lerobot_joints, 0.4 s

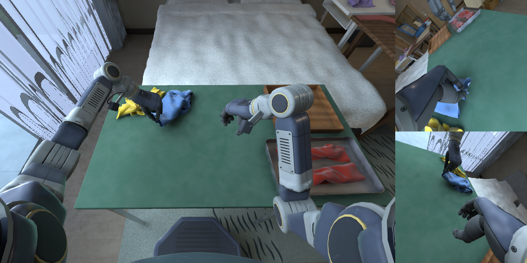R joints 22 23 -28 115 30 -101 -17, 418 -117 963, -1 0 -100, 77 64 -1, 38, tips 14 21 124, 21 73 125, 4 73 125, -13 74 122, -28 76 109. L joints 33 55 -57 55 81 -86 -80, 529 174 871, 0 -1 -100, -1 100 -1, 0, tips 15 -39 125, 17 -52 126, 6 -45 62, -10 -43 56, -22 -42 51. Torso joints 599. Base. Head 0 57. Camera 72 1 1451, 56 0 -83, 0 -100 0
{"right_j1.pos": 22.3, "right_j2.pos": 23.3, "right_j3.pos": -28.3, "right_j4.pos": 114.8, "right_j5.pos": 30.5, "right_j6.pos": -101.2, "right_j7.pos": -17.4, "right_grip.pos": 39, "right_thumb_x.pos": 14.4, "right_thumb_y.pos": 20.5, "right_thumb_z.pos": 124.4, "right_index_x.pos": 20.9, "right_index_y.pos": 73.2, "right_index_z.pos": 125.4, "right_middle_x.pos": 3.9, "right_middle_y.pos": 73.5, "right_middle_z.pos": 125.1, "right_ring_x.pos": -12.5, "right_ring_y.pos": 73.6, "right_ring_z.pos": 122.0, "right_little_x.pos": -27.7, "right_little_y.pos": 75.5, "right_little_z.pos": 109.0, "left_j1.pos": 33.2, "left_j2.pos": 55.0, "left_j3.pos": -56.9, "left_j4.pos": 54.7, "left_j5.pos": 80.6, "left_j6.pos": -86.2, "left_j7.pos": -79.6, "left_grip.pos": 0, "left_thumb_x.pos": 14.9, "left_thumb_y.pos": -38.6, "left_thumb_z.pos": 125.1, "left_index_x.pos": 16.5, "left_index_y.pos": -52.1, "left_index_z.pos": 125.8, "left_middle_x.pos": 6.4, "left_middle_y.pos": -45.3, "left_middle_z.pos": 62.5, "left_ring_x.pos": -9.7, "left_ring_y.pos": -42.7, "left_ring_z.pos": 56.0, "left_little_x.pos": -21.8, "left_little_y.pos": -41.6, "left_little_z.pos": 51.2, "t1.pos": 599.0, "forward.pos": 0.0, "left.pos": 0.0, "turn_left.pos": 0.0, "pan.pos": -0.1, "tilt.pos": 57.2}

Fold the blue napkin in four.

{"right_j1.pos": 22.3, "right_j2.pos": 23.2, "right_j3.pos": -28.3, "right_j4.pos": 114.8, "right_j5.pos": 30.5, "right_j6.pos": -101.2, "right_j7.pos": -17.4, "right_grip.pos": 40, "right_thumb_x.pos": 14.5, "right_thumb_y.pos": 21.1, "right_thumb_z.pos": 124.3, "right_index_x.pos": 20.9, "right_index_y.pos": 73.1, "right_index_z.pos": 125.4, "right_middle_x.pos": 3.8, "right_middle_y.pos": 74.3, "right_middle_z.pos": 125.5, "right_ring_x.pos": -12.5, "right_ring_y.pos": 73.6, "right_ring_z.pos": 122.0, "right_little_x.pos": -27.7, "right_little_y.pos": 75.6, "right_little_z.pos": 108.9, "left_j1.pos": 34.0, "left_j2.pos": 57.2, "left_j3.pos": -54.7, "left_j4.pos": 60.4, "left_j5.pos": 83.6, "left_j6.pos": -87.2, "left_j7.pos": -71.3, "left_grip.pos": 0, "left_thumb_x.pos": 17.7, "left_thumb_y.pos": -64.4, "left_thumb_z.pos": 114.2, "left_index_x.pos": 21.4, "left_index_y.pos": -26.7, "left_index_z.pos": 113.9, "left_middle_x.pos": 6.4, "left_middle_y.pos": -44.6, "left_middle_z.pos": 62.7, "left_ring_x.pos": -9.8, "left_ring_y.pos": -42.9, "left_ring_z.pos": 55.8, "left_little_x.pos": -21.5, "left_little_y.pos": -41.6, "left_little_z.pos": 51.2, "t1.pos": 599.3, "forward.pos": 0.0, "left.pos": 0.0, "turn_left.pos": 0.0, "pan.pos": -0.1, "tilt.pos": 57.2}
